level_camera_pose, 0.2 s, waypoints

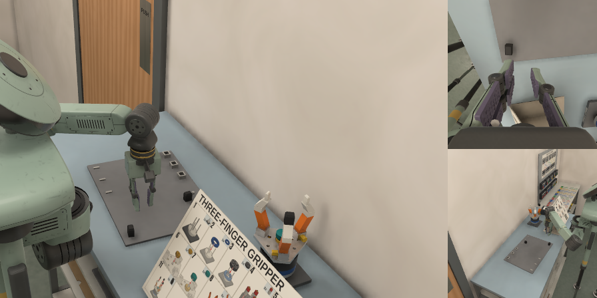R -141 880 1149, 1 100 1, 94 -1 35, 26. Base. Camera 1014, 5 52 85, 100 -9 0
R465720537501600501594499535026 B500500500

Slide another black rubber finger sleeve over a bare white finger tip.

R458729538500600500595500530026
